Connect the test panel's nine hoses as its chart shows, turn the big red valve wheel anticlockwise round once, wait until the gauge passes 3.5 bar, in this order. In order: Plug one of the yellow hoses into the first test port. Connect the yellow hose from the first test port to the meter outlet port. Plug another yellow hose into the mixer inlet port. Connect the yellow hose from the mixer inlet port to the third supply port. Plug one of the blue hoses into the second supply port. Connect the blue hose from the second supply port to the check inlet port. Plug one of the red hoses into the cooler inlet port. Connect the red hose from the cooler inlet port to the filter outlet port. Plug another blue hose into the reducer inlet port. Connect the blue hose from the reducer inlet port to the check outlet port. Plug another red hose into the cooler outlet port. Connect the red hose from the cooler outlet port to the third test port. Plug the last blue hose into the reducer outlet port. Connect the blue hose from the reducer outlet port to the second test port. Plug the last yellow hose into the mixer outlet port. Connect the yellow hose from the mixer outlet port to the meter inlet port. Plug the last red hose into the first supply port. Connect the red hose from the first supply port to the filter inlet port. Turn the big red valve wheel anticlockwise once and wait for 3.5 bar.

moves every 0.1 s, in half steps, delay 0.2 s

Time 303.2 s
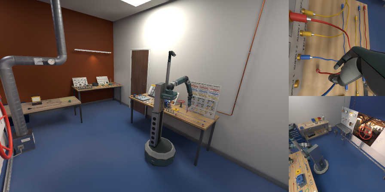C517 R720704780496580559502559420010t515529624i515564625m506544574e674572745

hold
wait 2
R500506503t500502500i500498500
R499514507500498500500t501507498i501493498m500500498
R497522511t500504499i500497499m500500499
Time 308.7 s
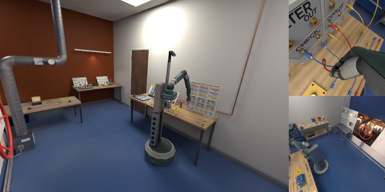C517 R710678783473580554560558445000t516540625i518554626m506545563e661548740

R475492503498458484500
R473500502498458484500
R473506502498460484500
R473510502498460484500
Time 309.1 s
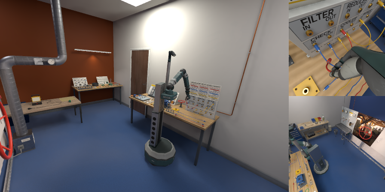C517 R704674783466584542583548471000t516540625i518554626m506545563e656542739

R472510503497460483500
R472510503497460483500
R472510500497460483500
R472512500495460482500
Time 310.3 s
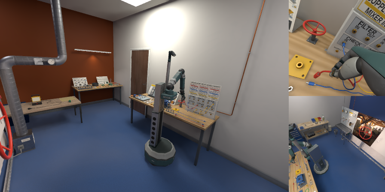C517 R686686781484599505586511550000t516540625i518554626m506545563e655547747

R467562482495476485500
R473552485497482489500
R481538488497486492500
R487526493498490493500
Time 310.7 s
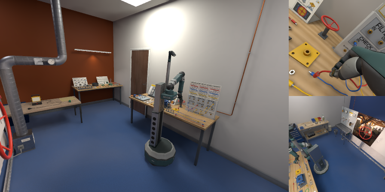C517 R680698777495600499575504566000t516540625i518554626m506545563e659556752

R493514496
hold
R499500499500500500500
hold
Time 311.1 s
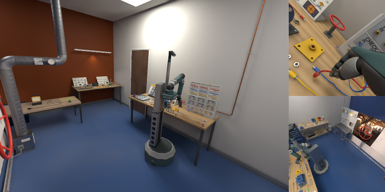C517 R677705775501600497570502571000t516540625i518554626m506545563e661563756

hold
hold
hold
hold
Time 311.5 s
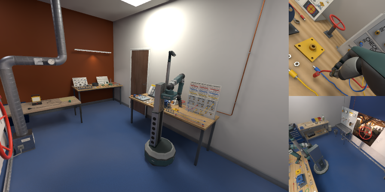C517 R677705775501600497570502571000t516540625i518554626m506545563e661563756

hold
hold
hold
hold
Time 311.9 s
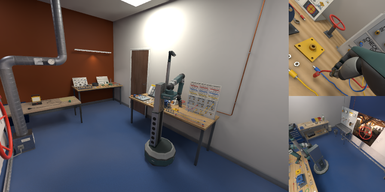C517 R677705775501600497570502571000t516540625i518554626m506545563e661563756

R500500500
hold
R499508507500498500500
R496516513500496500500
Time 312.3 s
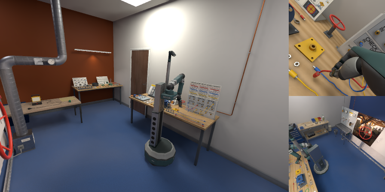C517 R677705775501600497570502571000t516540625i518554626m506545563e661563756

R496524516500496500500
R499530513
R507530496500502500500
R514530477500506500500
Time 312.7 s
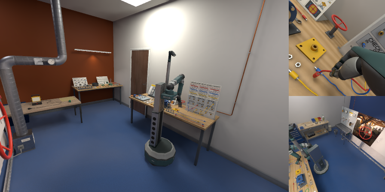C517 R676709777501600497569502573000t516540625i518554626m506545563e662568759

R518528467500510500500
R518526464500510500500
R518528467500510500500
R518532467500510500500
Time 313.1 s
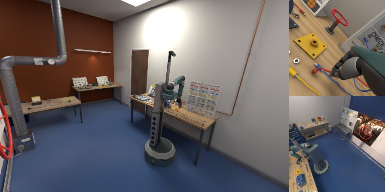C517 R679714774500600497572502570000t517540625i518553626m506545563e666573757

R516532466500510500500
R515532467500510500500
R515536470501508499500
R512536473500508497500
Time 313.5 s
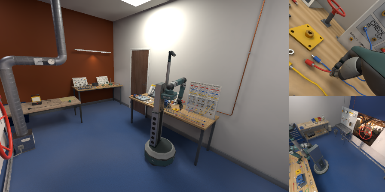C517 R682721767500600497577502564000t516540625i518553626m506545563e671580754

R511534477500506500500
R507530481500506500500
R504526487
R503520491
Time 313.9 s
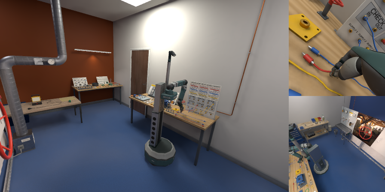C517 R685729761500600497580502559000t516540625i518553626m506545563e675589751

hold
R501502499
hold
hold
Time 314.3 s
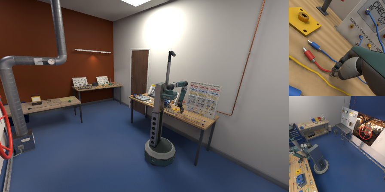C517 R685733760500600497581501558000t516540625i518553626m506545563e677593750

hold
Rt499509497i500492497m500499503
Rt499496498i498504499m500499506
Rt499488499i498512499m500498508
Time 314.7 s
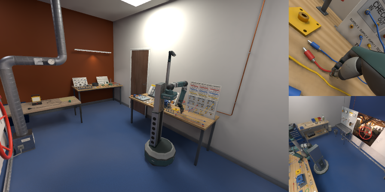C517 R686733760501600497581501558000t516540625i518553626m506545563e677593750

Rt499486499i498513499m500500506
Rt500488500i499512500m500500503
Rt500495500i500505500m500500502
Ri500501500m500500502
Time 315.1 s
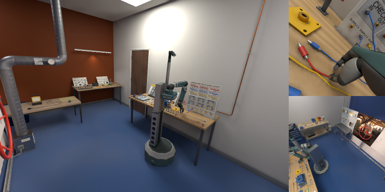C517 R686733760501600497581501558010t515529624i515564625m506543571e677593750

Rt500501500m500500502
Rm500500502
hold
R500494500
R500486500
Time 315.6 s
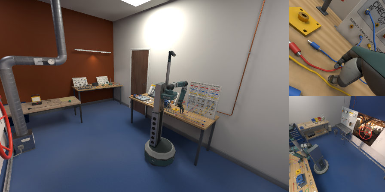C517 R686733760501600497581501558014t515527624i515567625m506543573e677593750

R500476500
R500466500
R499454499
R501440499
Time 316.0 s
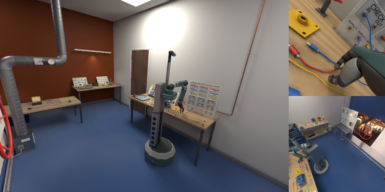C517 R686729760501600497581501558013t515527624i515567625m506543574e677590750

R504422499
R510406496497500500500
R525396491496500499500
R542390485494500497500
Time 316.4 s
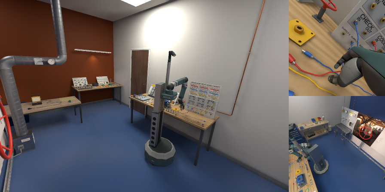C517 R686714759501600497581501558013t515527624i515567625m506543574e674577748

R555394481493500496500
R563398478490498496500
R565398476490498496500
R567398476490498496500
